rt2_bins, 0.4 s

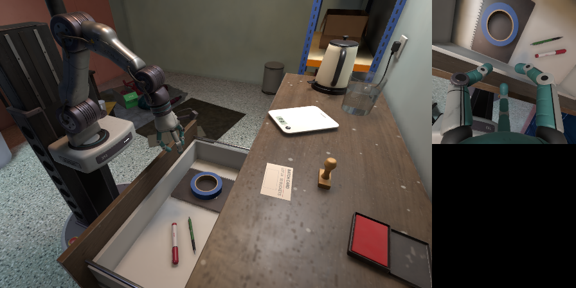R 430 41 210, 23 2 -97, -8 -100 -4, 39, tips 0 -27 123, 23 13 123, -23 13 123. Camera 785 -433 654, -33 73 -60, 91 41 -1

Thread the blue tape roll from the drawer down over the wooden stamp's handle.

0 141 139 111 114 120 185 170 128 128 128 128 128 128 128 128 128
